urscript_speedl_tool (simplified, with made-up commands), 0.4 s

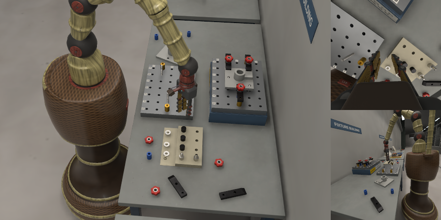R 86 1321 1183, -1 100 2, 53 2 -85, 37. Base. Camera 1427, 0 74 67, 100 0 0

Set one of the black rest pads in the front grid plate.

speedl(in_tool([-0.065, 0.082, 0.052, 0.01, 0.02, -0.04]), a=5)
rq_move(183)
set_base([0.000, 0.000, 0.000])
